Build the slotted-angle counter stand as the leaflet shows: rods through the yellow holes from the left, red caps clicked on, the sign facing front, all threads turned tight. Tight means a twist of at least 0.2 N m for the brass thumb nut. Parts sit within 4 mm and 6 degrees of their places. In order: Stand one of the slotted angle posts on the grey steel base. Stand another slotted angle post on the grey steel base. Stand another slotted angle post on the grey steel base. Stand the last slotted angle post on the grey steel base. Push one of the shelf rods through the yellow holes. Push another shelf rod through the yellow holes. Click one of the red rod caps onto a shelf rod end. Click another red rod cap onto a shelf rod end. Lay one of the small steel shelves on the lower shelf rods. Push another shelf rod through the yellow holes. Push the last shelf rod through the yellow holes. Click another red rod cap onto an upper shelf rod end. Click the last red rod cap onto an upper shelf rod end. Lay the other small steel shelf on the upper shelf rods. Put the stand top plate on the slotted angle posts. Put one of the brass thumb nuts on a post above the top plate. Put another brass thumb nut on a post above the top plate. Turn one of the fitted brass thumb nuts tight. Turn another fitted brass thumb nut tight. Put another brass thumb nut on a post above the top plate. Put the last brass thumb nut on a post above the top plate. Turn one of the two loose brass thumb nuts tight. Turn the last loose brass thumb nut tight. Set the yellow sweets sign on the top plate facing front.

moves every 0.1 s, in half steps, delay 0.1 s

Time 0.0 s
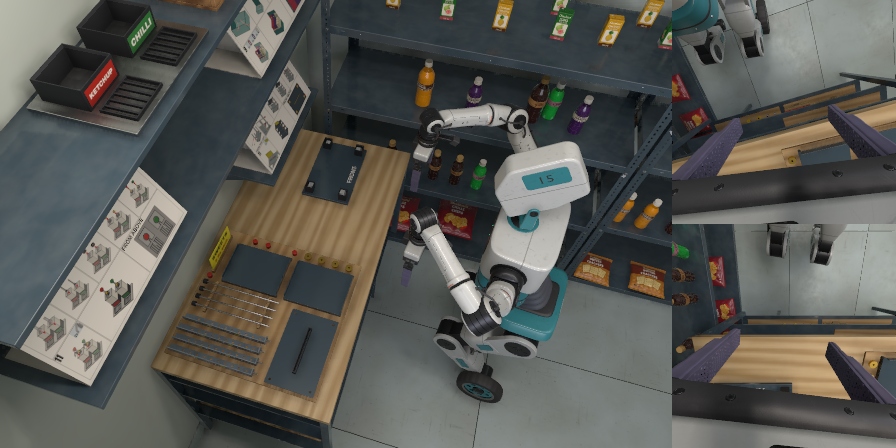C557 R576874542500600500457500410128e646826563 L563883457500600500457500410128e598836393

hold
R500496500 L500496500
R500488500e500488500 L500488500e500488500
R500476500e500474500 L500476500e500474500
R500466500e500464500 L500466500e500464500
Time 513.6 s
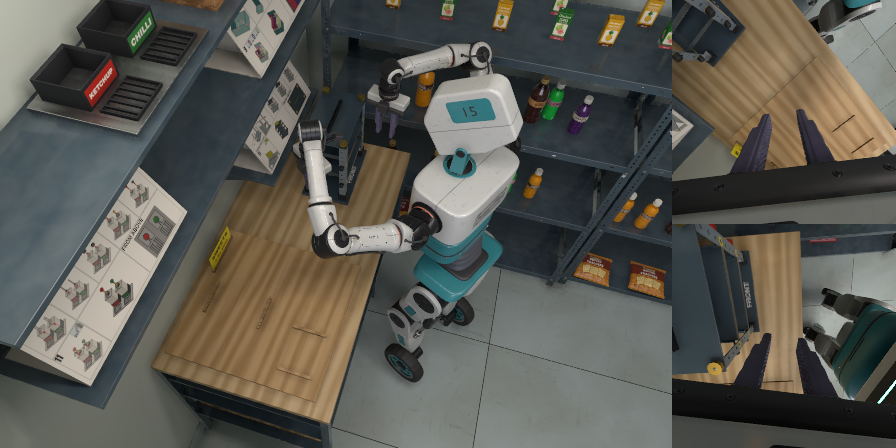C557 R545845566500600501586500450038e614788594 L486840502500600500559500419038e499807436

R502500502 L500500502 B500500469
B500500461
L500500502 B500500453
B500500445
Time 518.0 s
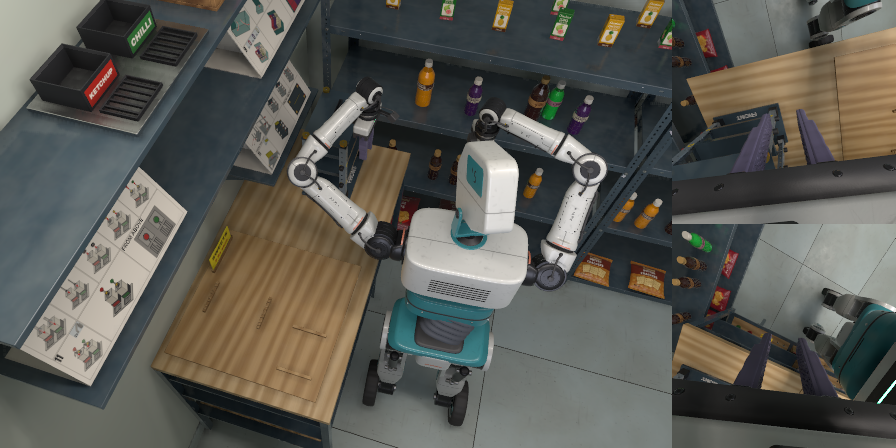C557 R609845524500600500507500400038e671788483 L523840537500600500467500406038e476807489

B499500563
B500500568
R498500500 L500500498 B500500570
B500500568
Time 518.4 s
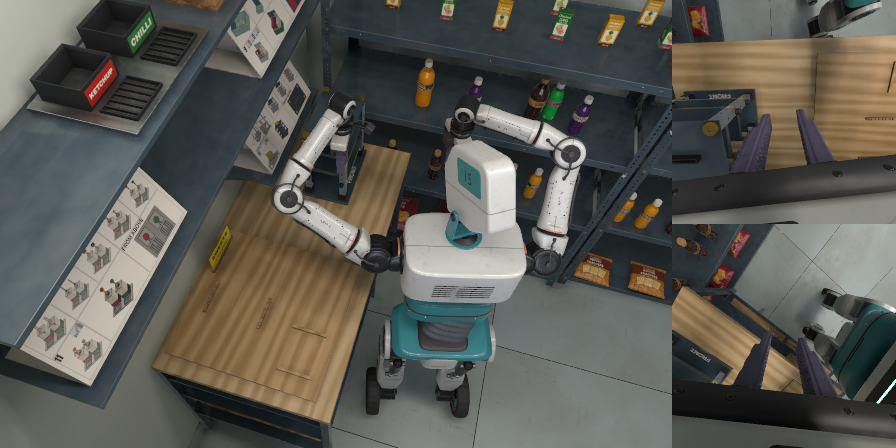C557 R590845525500600500528500404038e659789498 L502840520500600500487500401038e467808463

B500500563
B500500555
B500500545
R502500500 L500500502 B500500532
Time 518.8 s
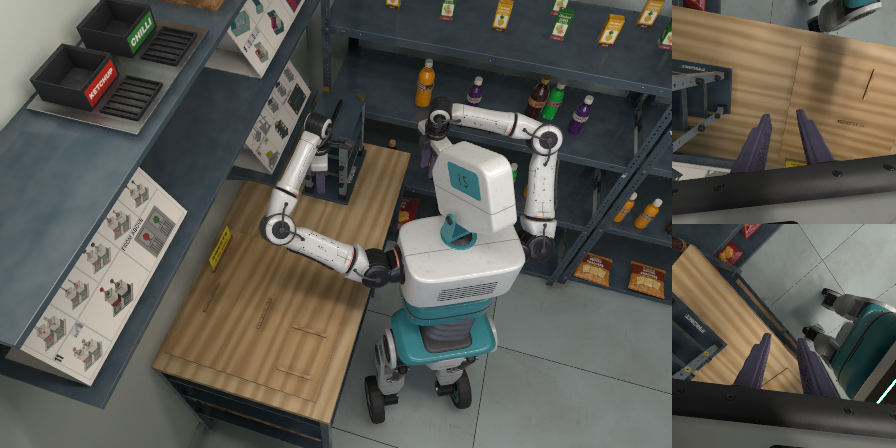C557 R574845524500600500545500410038e647789509 L489840503500600500504500400038e463808441

B500501518
R502500502 L502500502
R502500502 L502500504
hold
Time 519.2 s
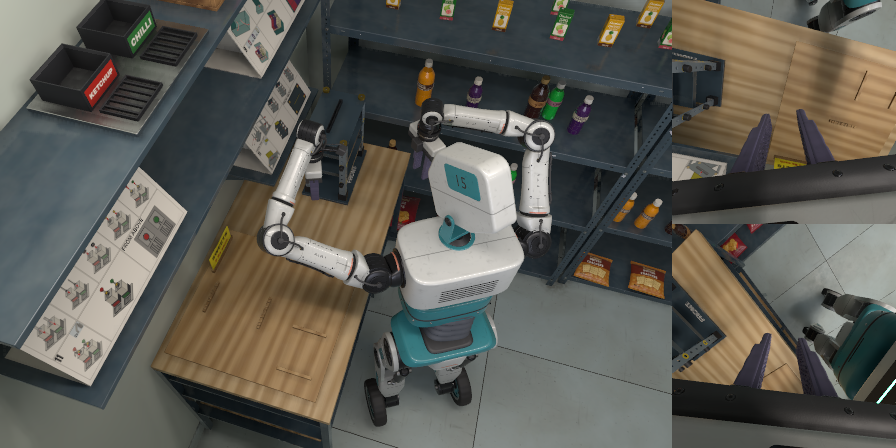C557 R571845523500600500547500412038e644789510 L486840500500600500508500400038e463807437

hold
hold
L462526498500486500482
L427552498500472500500
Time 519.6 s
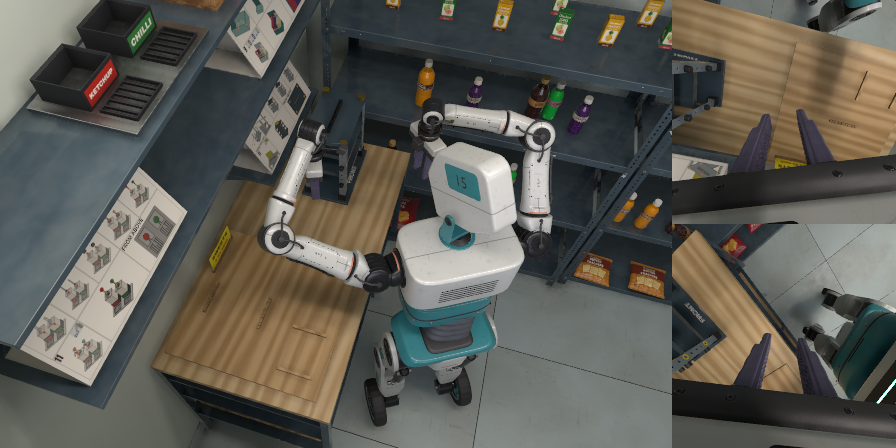C557 R572845523500600500547500412038e645789510 L483842500500600500512500401038e462809437

L413562497500468500500
L413560497500468500500
L415558497500468502500
L415558497500468502500
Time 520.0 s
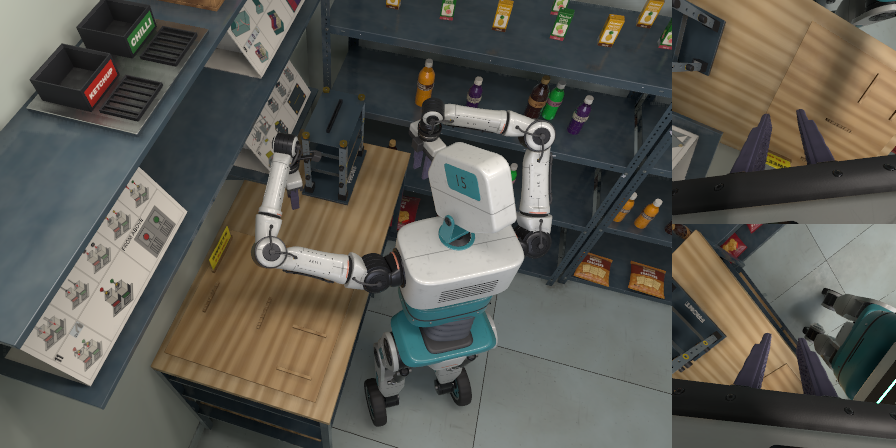C557 R571845523500600500547500412038e645789510 L464856499501600500536500407028e456821432

L415558499500468502500
L415560499500468502500
L415558497500468502500
L415558497500468502500
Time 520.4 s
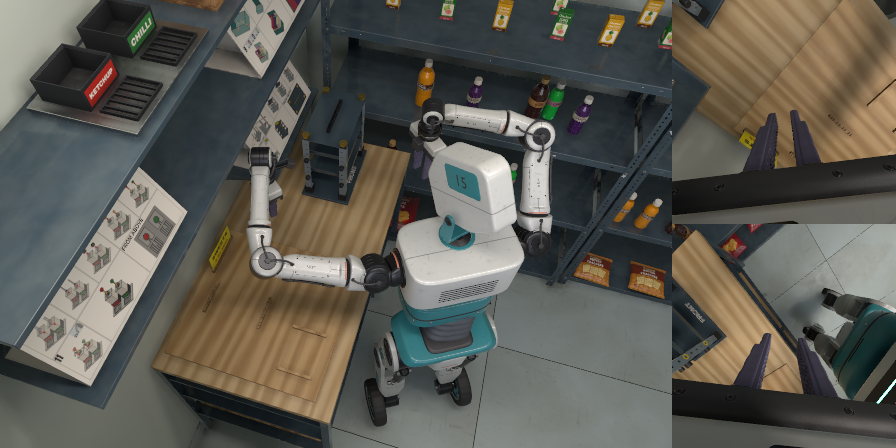C557 R571845523500600500547500412038e645789510 L445869499501600500558499419020e454829430

L415558497500468502500
L415558499500468502500
L415558499500468502500
L415558499502468502500
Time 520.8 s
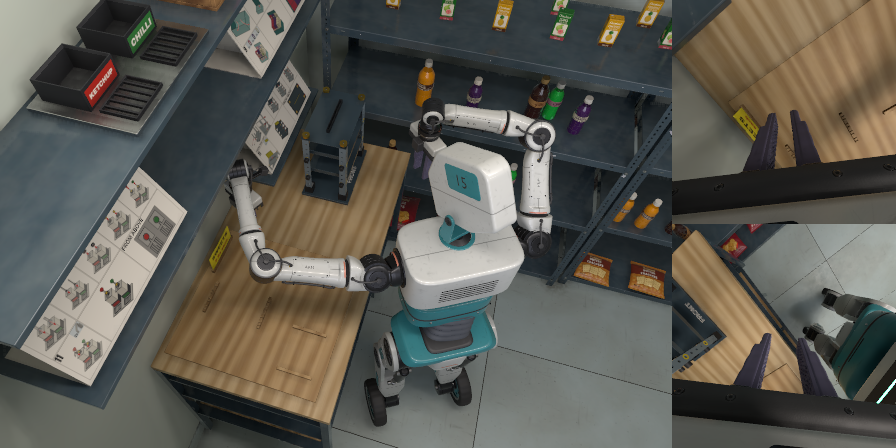C557 R571845523500600500547500412038e645789510 L426883498501600499577499436020e453833431

L413558499502468502500e498514522
L413558499500468502500
L414558501500468502500
L418554503502468504500
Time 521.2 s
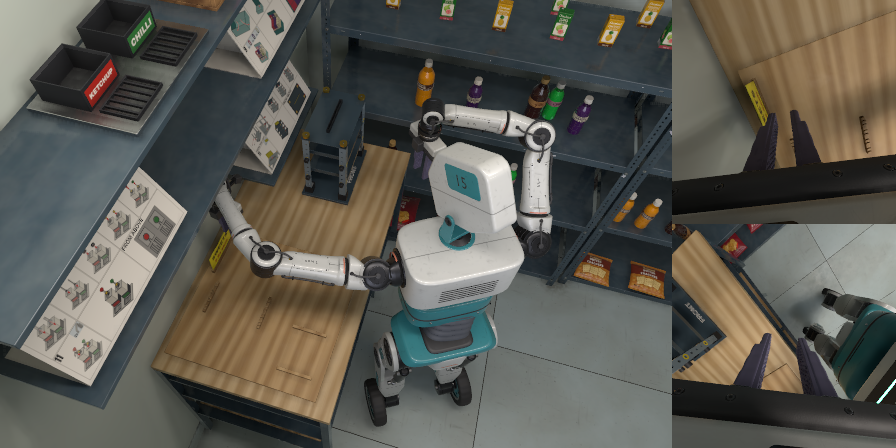C557 R571845523500600500547500412038e645789510 L407896497501600499590499457020e454834440

L438542503502476504500
L458526502502486502500
L478512504500494502500
L494504505500498502500
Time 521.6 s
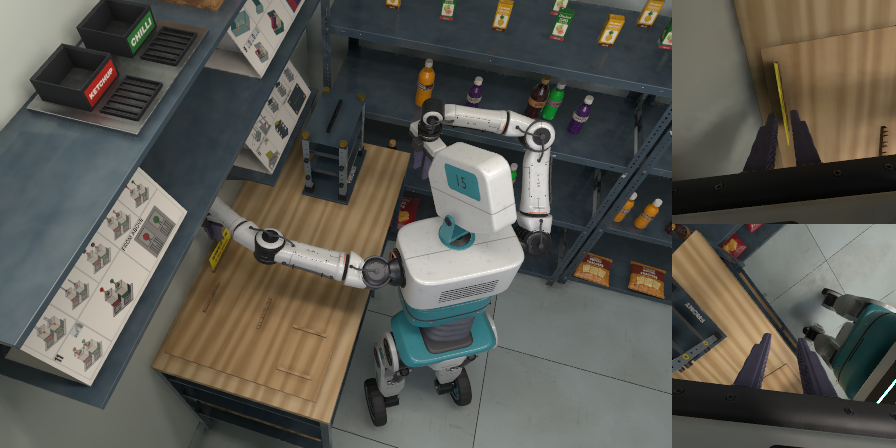C557 R571845523500600500547500412038e645789510 L397903497501600500595499469020e455836450

hold
hold
hold
hold
hold
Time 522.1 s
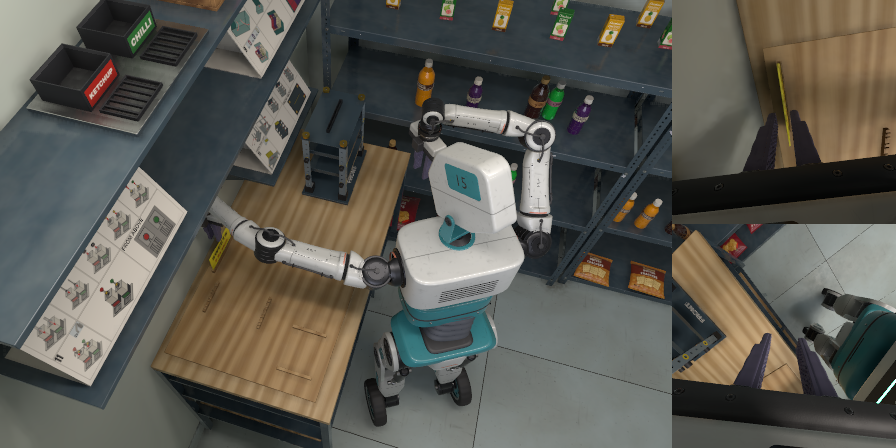C557 R571845523500600500547500412038e644789510 L397903497500600500595500469020e455836449

L498500502
hold
hold
hold
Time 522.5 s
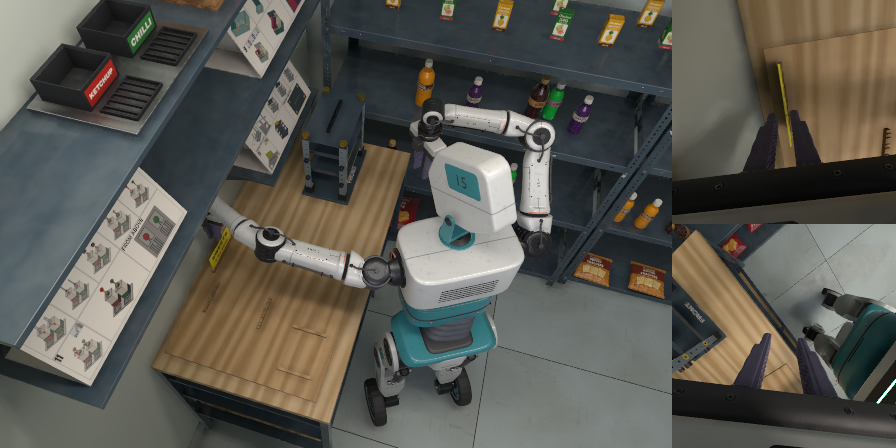C557 R571845523500600500547500412038e644789510 L397903498500600500595500469020e455836450

L502524502
L504550504
L502554502
L502544502
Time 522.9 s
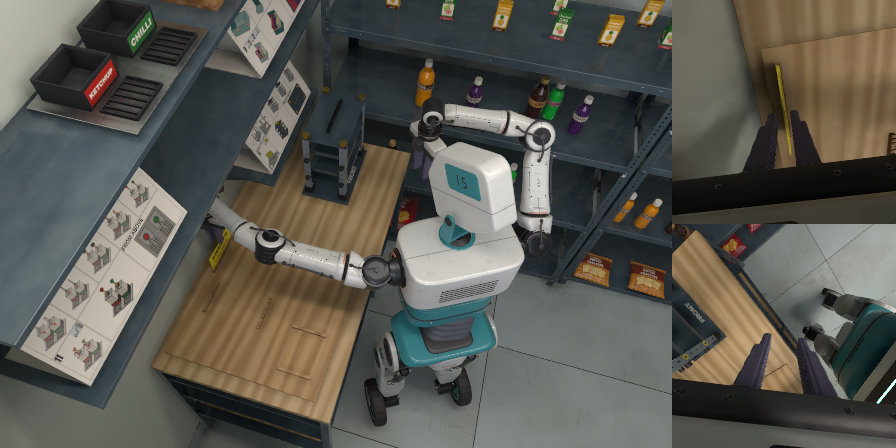C557 R571845523500600500547500412038e644789510 L398911498500600500595500469020e454839449

L502536502
L500530500
L498518500
L500506500
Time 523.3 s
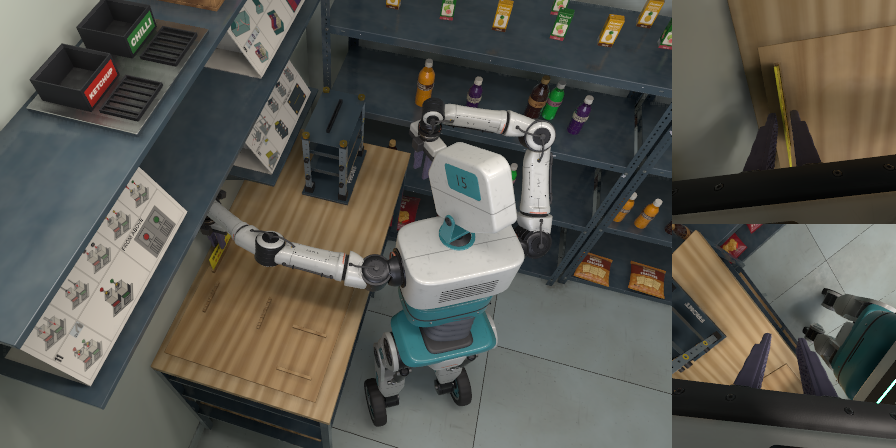C557 R571845523500600500547500412038e644789510 L398918498500600500595500469020e454842450

hold
L500500500500500500480
hold
hold
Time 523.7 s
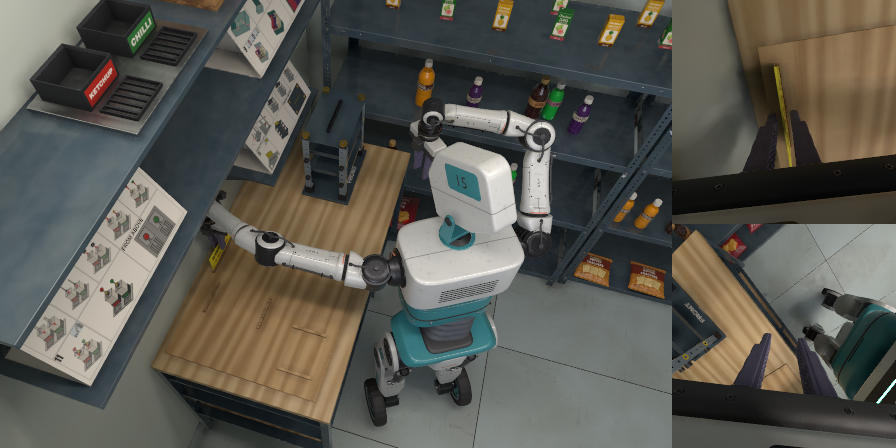C557 R571845523500600500547500412038e644789510 L398918498500600500595500469017e454842450

hold
hold
hold
L500466500
L500432502
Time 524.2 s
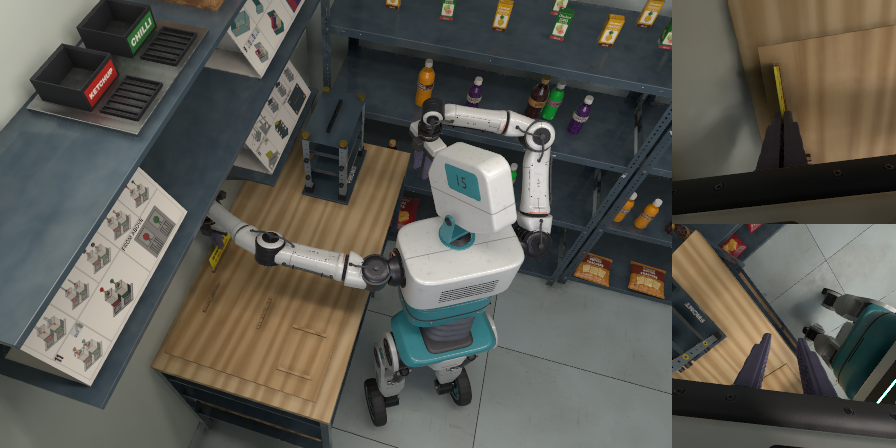C557 R571845523500600500547500412038e644789510 L398917498500600500595500469002e454841449

L499418510494498505500
L494416519487498509500
L486418522480498516500
L482422520476498523500
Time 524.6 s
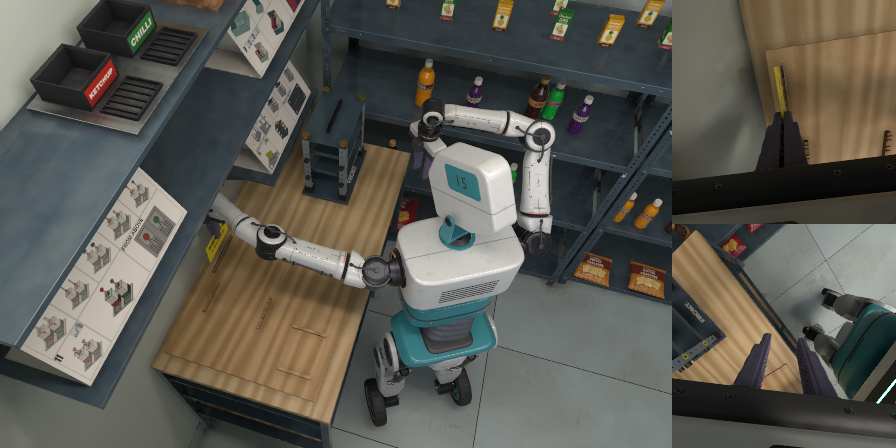C557 R571845523500600500547500412038e644789510 L397899501495600494595503470002e458834459

L477424512477500529500
L474424505479502530500
L480422498483504532500
L487418495489508531500e489462449
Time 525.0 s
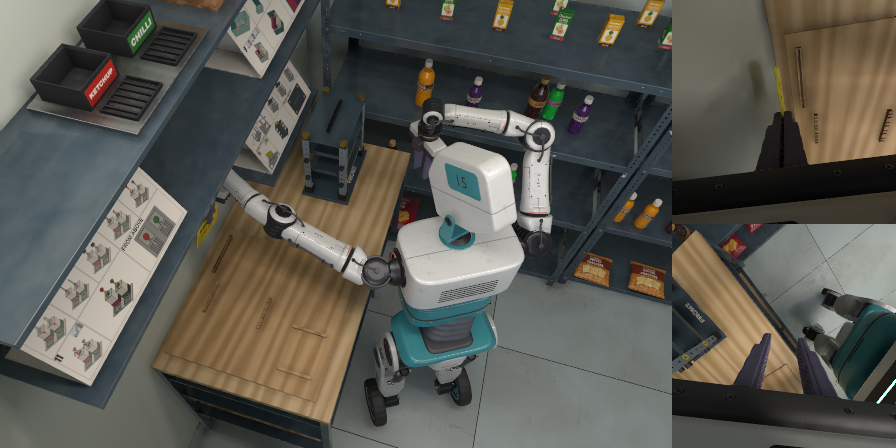C557 R571845523500600500547500412038e644789510 L392881503474594478593518468002e462826464

L505424491499512526500e479468418
L521432492506514521500
L539438490510518517500
L561442490513526511500
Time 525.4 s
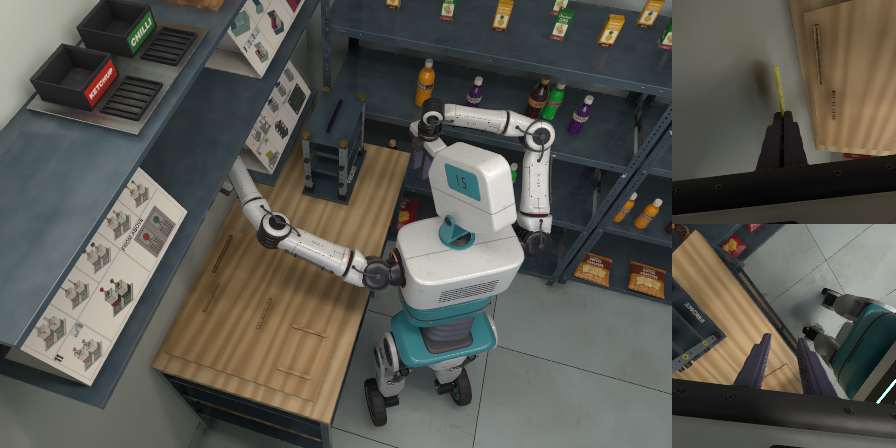C557 R571845523500600500547500412038e644789510 L394865502453587483584537460002e457822445

L581454487514530501500
L597472488511530491500
L606488493506530483500
L610498496502528478500
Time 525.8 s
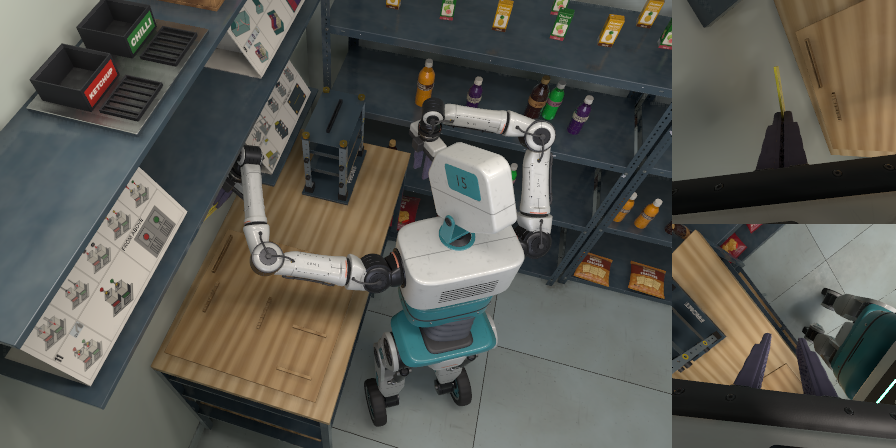C557 R571845523500600500547500412038e644789510 L413855499451587503573543446002e454829429

L613504500499526472500
L613508508496522466500
L610512517492518465500
L608514529492516465500
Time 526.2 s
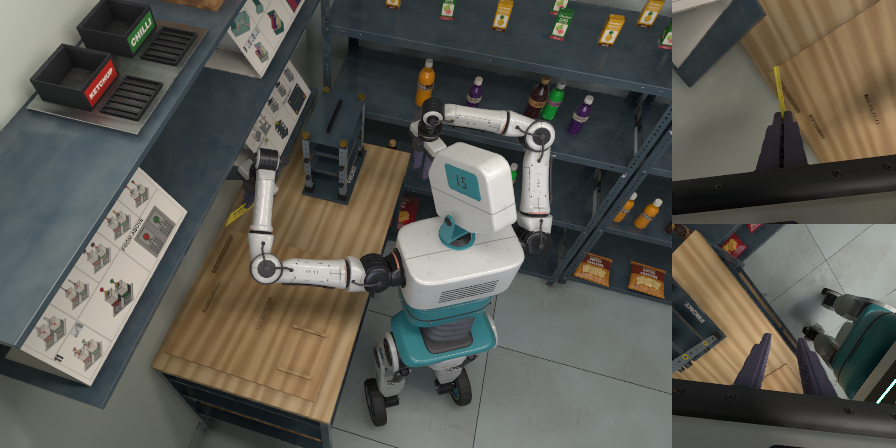C557 R571845523500600500547500412038e644789510 L437856500471595510569528434002e454829429

L605512539494512462500e508468533
L602512550496510460500e510464541
L599510560498506462500
L594506569500502464500
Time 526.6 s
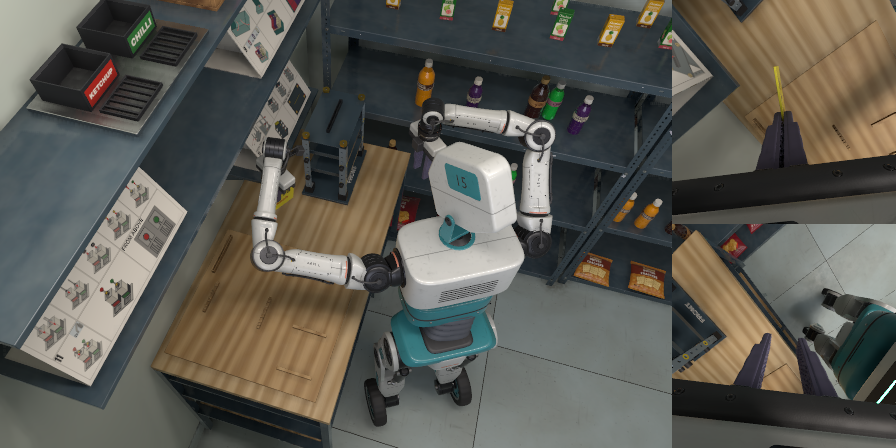C557 R571845523500600500547500412038e644789510 L459859509497600507568507427002e456822437

L588496575504496465500
L581482578511488469500
L565466566512480481500e515476529
L542452538509472493500e515472510
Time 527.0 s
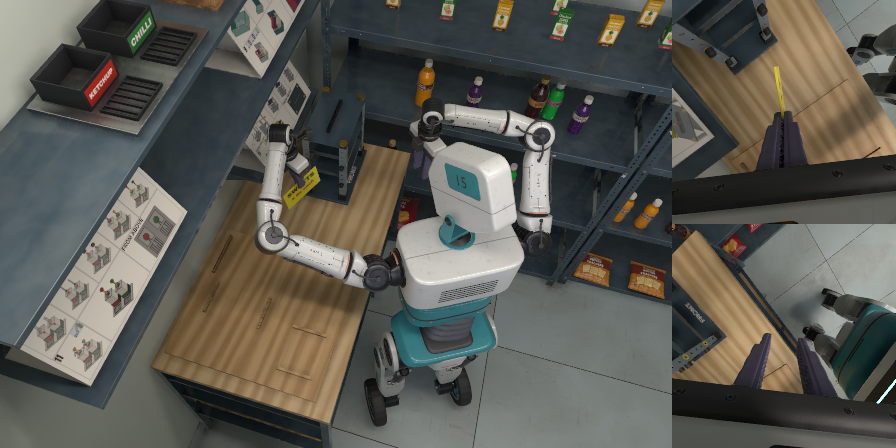C557 R571845523500600500547500412038e644788510 L477856524519598512573494431002e460817447

L519444504504468502500e512472495
L501444472497468506500
L494446446487468509500
L492446428481470512500
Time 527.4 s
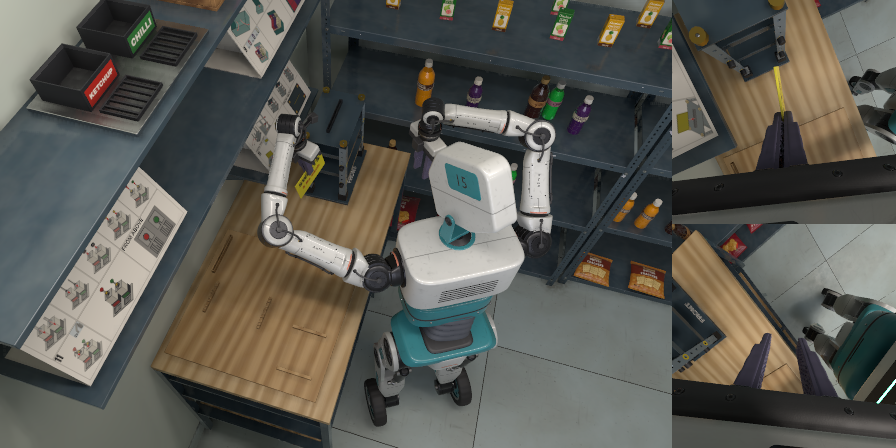C557 R571845523500600500547500412038e644788510 L480844522513598516587497451002e462811444

L496446420479476512500
L501448417479480512500e528446465
L504456425481484510500e545426451
L503474453488490505500e533452466
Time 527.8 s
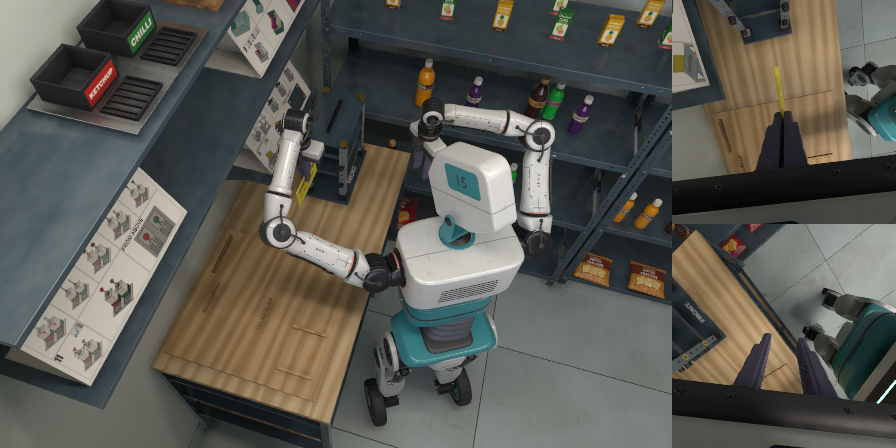C557 R571845523500600500547500412038e644788511 L479832505501600504595500468002e468800437

hold
L498502500
hold
B500500498
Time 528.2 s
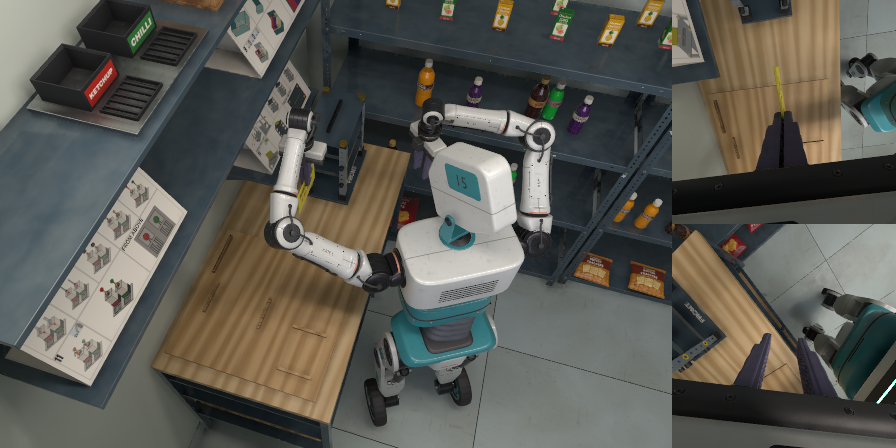C557 R571845523500600500547500412038e644789510 L480831501500600500596500471002e469798435

B500500491
B500500477
L500500504 B500500462
R504500502 B500500450
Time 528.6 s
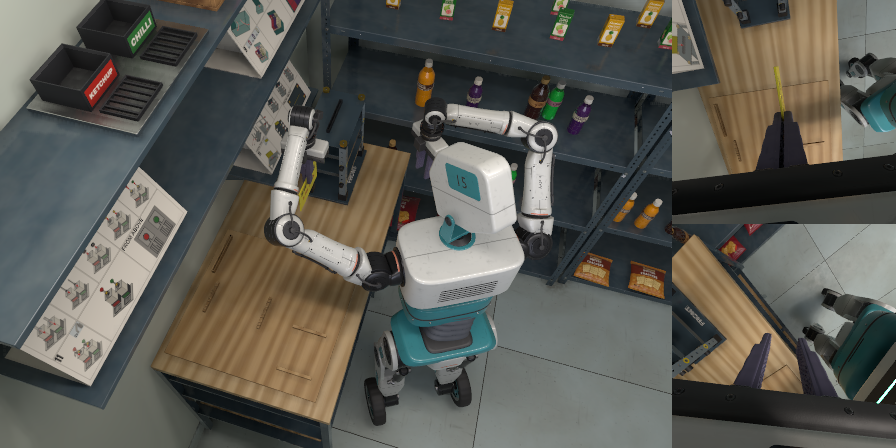C557 R575845524500600500543500410038e650788507 L483831507500600500594500466002e470798444

B500500441
L502500500 B500500434
B500500431
B500500431
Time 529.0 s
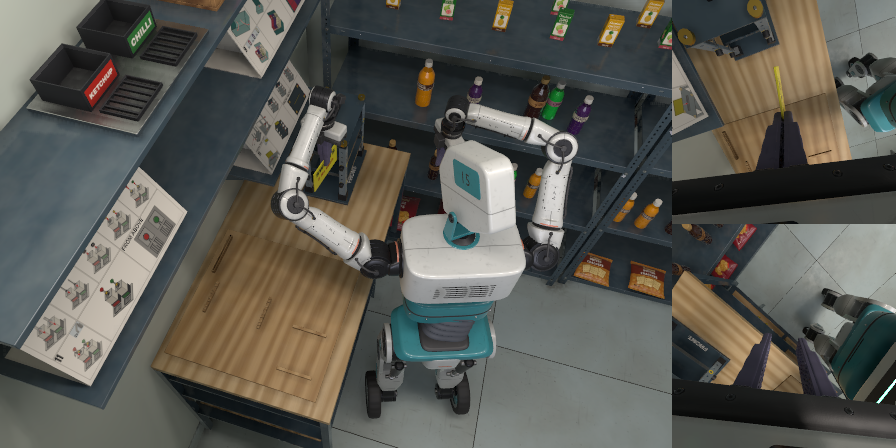C557 R593845525500600500525500403038e663788494 L499831526500600500586500449002e474798468

B500500435
B500500443
B500500454
B500500466
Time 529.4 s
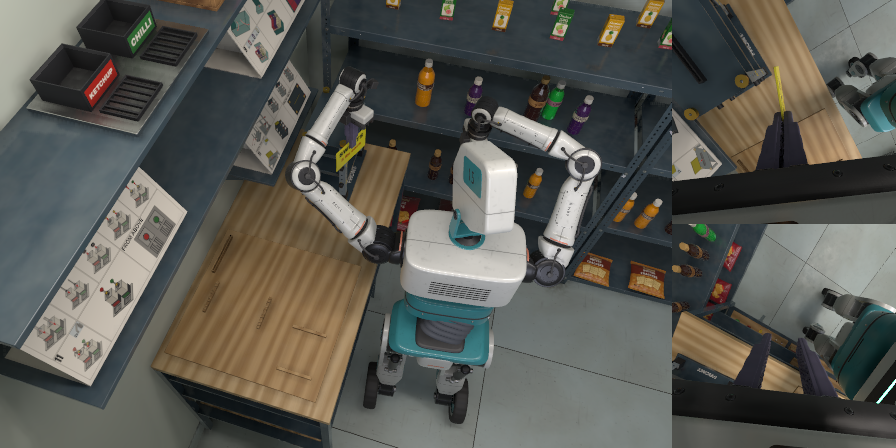C557 R611845523500600500506500400038e673789480 L519831542500600500575500434002e483798488

R498500500 B500500480
B502500494
L496500498 B509500501
B520500501
